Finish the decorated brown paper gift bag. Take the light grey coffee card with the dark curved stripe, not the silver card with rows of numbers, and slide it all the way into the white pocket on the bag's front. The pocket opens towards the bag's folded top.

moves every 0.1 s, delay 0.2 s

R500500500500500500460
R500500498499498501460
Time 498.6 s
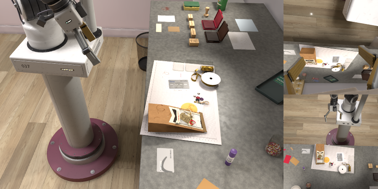C545 R462619420540591504477506597144

R500501495496495502460
R500503488491489505500
R500506480485482508500
R500508470479474511460
R502510462474468513460
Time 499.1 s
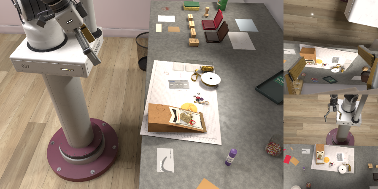C545 R462619418538593502471510595122

R506510455471463514460
R510510450469461514460
R519510444469462512473
R529511439470467507500
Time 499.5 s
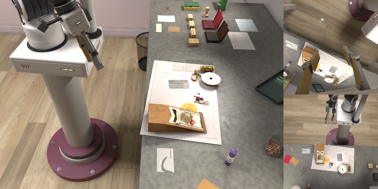C545 R462622407526596488440526576043

R540512434473475500500
R547513432477486493500
R551513432479493487500
R552513432481495485500
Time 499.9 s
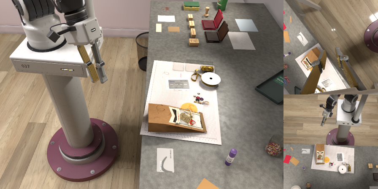C545 R470626389526591468417538541028

R552513435480489486500
R552512441478479490500
R550512452477469494500
R548511464476462497500
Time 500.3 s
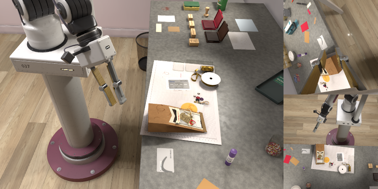C545 R486630368540579454420555524028

R546511473477458498500
R545511481477455498500
R544512486478453497500
R542514490479452497500
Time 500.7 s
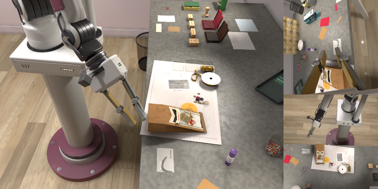C545 R501633356560566456421558479028

R539515494479451496500
R534517497479451496500
R529519500480450496500
R523521502480450497500
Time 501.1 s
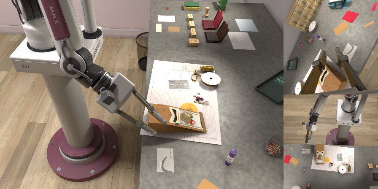C545 R514637353579557477445549432028

R518524503479450499500
R512528503479451501500
R507531501478452502500
R501534499478453504500
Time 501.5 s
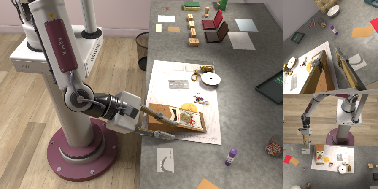C545 R522643354584554509490532406028

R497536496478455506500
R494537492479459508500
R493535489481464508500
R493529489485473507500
